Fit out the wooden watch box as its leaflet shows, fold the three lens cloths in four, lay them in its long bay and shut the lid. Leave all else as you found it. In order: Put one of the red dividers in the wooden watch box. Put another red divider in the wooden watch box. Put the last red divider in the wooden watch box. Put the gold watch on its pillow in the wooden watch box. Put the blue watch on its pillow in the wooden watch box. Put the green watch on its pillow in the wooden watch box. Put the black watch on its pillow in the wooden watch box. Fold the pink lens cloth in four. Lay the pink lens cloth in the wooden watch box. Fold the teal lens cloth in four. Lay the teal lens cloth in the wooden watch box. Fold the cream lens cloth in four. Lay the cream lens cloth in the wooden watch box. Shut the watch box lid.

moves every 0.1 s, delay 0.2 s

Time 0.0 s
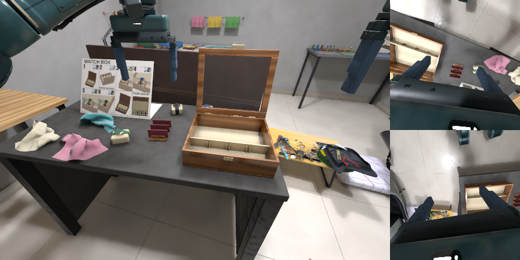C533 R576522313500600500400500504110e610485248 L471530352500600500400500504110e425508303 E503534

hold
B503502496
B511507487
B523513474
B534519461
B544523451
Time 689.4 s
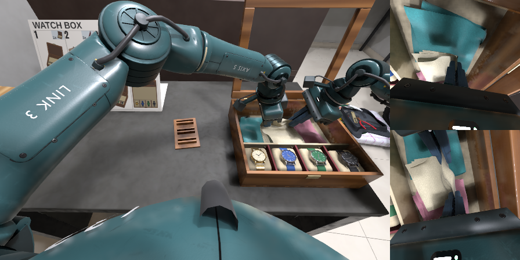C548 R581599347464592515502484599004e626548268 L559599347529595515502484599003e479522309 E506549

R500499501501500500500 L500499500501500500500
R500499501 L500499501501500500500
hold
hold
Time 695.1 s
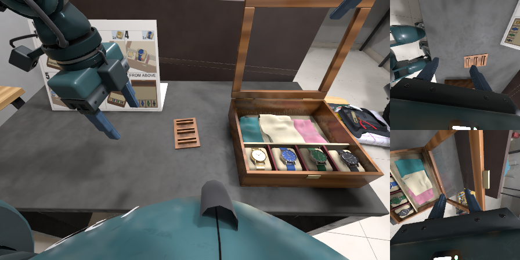C548 R572519357497585552501448585044e613515282 L462559308511599505521493598075e387498277 E506549

R498489506 L473500491498502503500
R498492504501501499500 L480500494
R499496502 L489500497499501502500
L496500499500501501505
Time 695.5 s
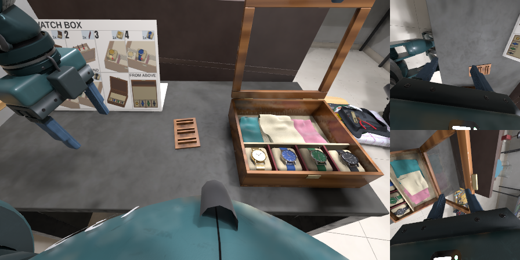C548 R571513360499584554500446584047e609512285 L448559303508600501525497597078e377508268 E506549

hold
R500500500 L500500501500500500497
hold
L500500500
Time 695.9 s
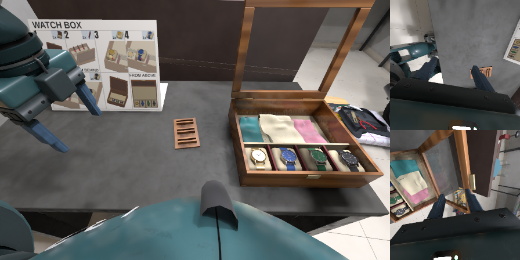C548 R570512360500584555500445584047e608511285 L445559302507600500526498596083e376510266 E506549

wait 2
E491495
E468484
E437469
E412458
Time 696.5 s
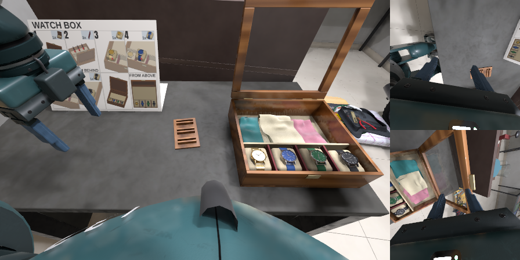C548 R569512361500584555500445584047e608511286 L445559302507600500525498597080e376510265 E505549

E406455
E422463
hold
hold
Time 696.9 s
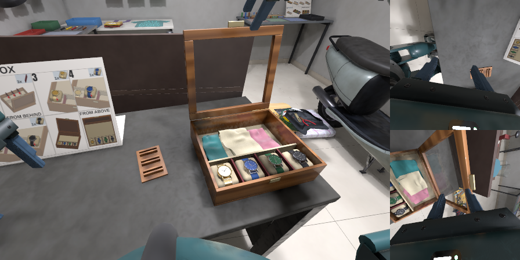C538 R519515374481584551471445578047e582514317 L423562275507600502490498599080e371514217 E485539

hold
hold
hold
hold
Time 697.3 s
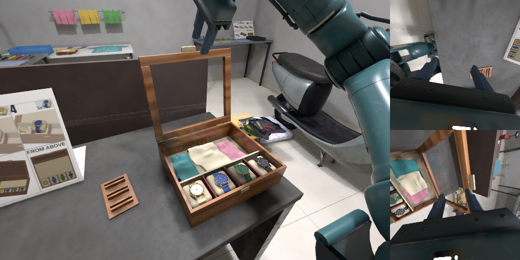C535 R503516374475584549462445575047e572516325 L418564266506600503479498598080e373515202 E478536

hold
R498501504
R496502509499500499500
R493503514498500499500
R491503517498499499500
R491503519498500499500
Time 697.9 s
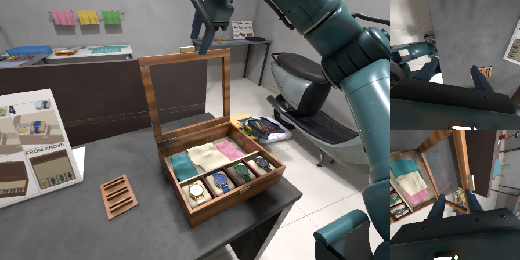C535 R502517376475584548462446575047e570515326 L418564265506600503479498598080e374515201 E478536

R491503519499500499500
R492503517499500499500
R493505514
R495506511
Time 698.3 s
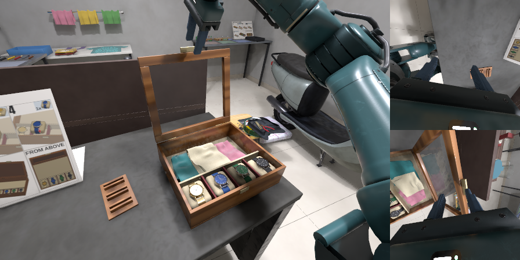C535 R498518384476586545460449576047e562514327 L418564265506600503479498598080e374515201 E478536

R496507508500500500500
R498507505
R498508504
R498509504
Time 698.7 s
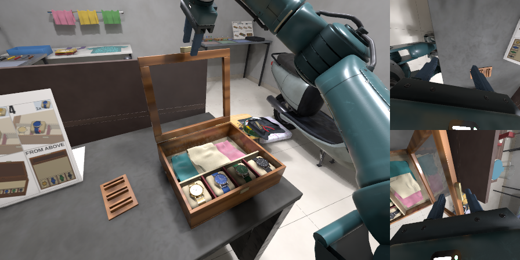C535 R495520389477587544460450577047e558514327 L418564265506600503479498598080e374515201 E478536

R497509504
R498508504
R498506504
R499505503
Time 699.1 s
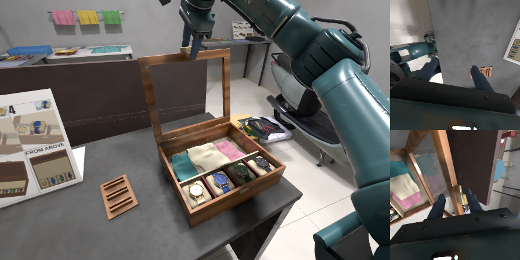C535 R494524391477587544460450577047e558516328 L418564265506600503479498598080e374515201 E478536

R499504502
hold
hold
R500500500
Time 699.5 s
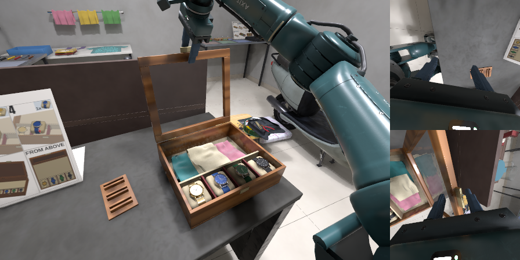C535 R494526392477587544460450577047e557517328 L418564265506600503479498598080e374515201 E478536

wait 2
R501500498
R502499496
R503499495
R502498495
R502498495
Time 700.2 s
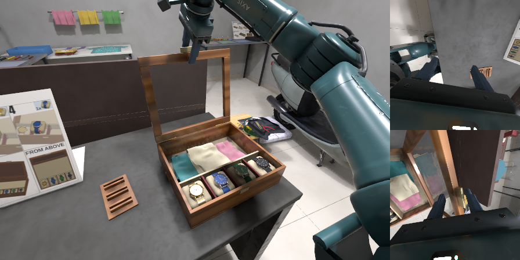C535 R494527391477587545460450577047e558517328 L418564265506600503479498598080e374515201 E478536

R502499495
R503499495
R503499495
R503499495
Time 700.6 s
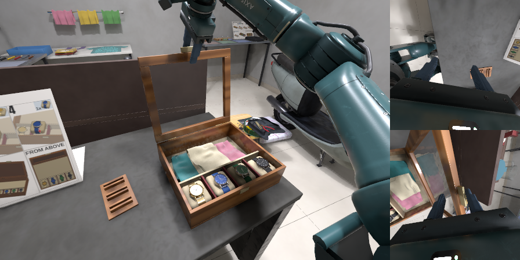C535 R495526389477586545460450577048e560517328 L418564265506600503479498598080e374515201 E478536

R503499495
R502499495
R502499495500500500486
R502499495
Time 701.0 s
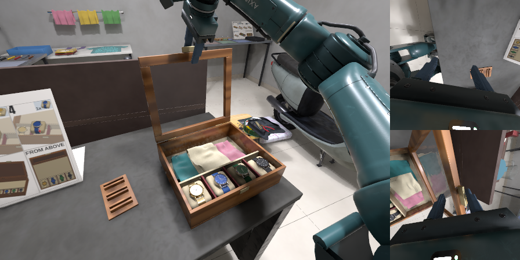C535 R497525387477586545460450577048e562518328 L418564265506600503479498598080e374515201 E478536

R503499495
R503501496
R503501496
R502500495
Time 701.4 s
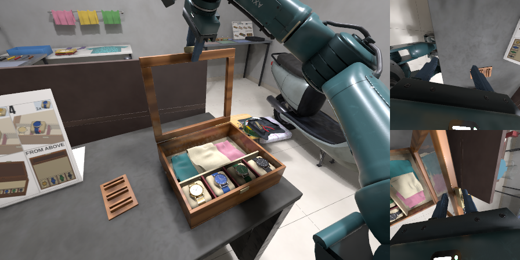C535 R497525385477586545460450577034e564518328 L418564265506600503479498598080e374515202 E478536

R502499496
R502499496
R503499495
R503499495
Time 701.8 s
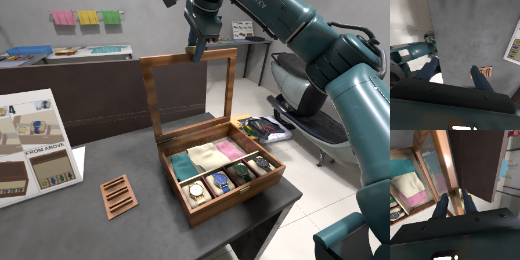C535 R498525383477587545460450577034e565518327 L418564265506600503479498598080e374515201 E478536

R502499495
R502500495
R502500495
R503500495
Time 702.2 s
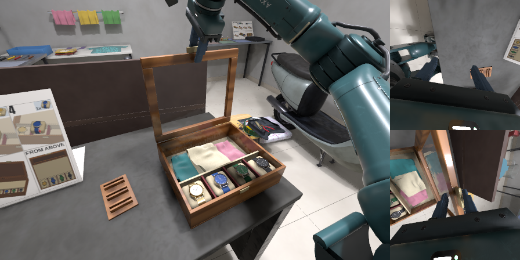C535 R500524381477586545460450577034e567518327 L418564265506600503479498598080e374515201 E478536

R503500496
R503500496
R502500495
R502500495
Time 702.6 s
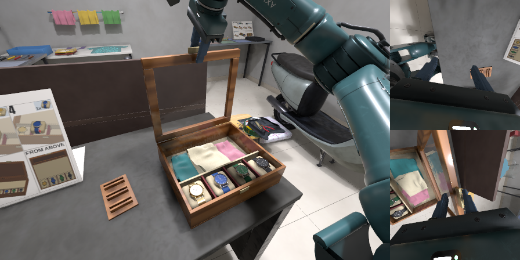C535 R501524379477586545460450577034e569518327 L418564265506600503479498598080e374515201 E478536

R502499495
R502499495
R503500496
R503500496
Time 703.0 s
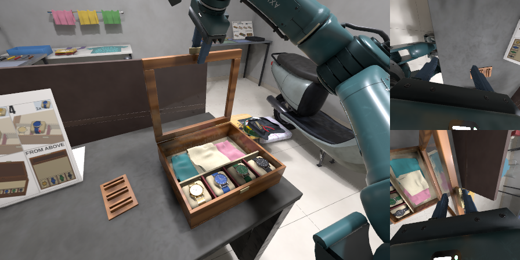C535 R502524377477587544460450577034e570519327 L418564265506600503479498598080e374515201 E478536

R502500495
R502500495
R502500495
R503501496
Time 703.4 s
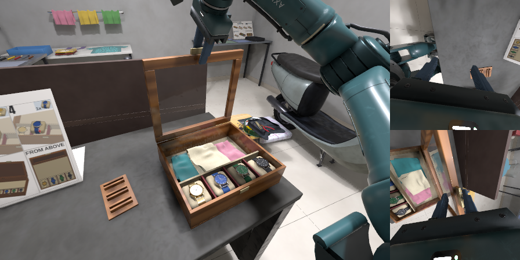C535 R503524375477587545460450577034e572519326 L418564265506600503479498598080e374515201 E478536

R503501496
R502501496
R502500495
R502500495
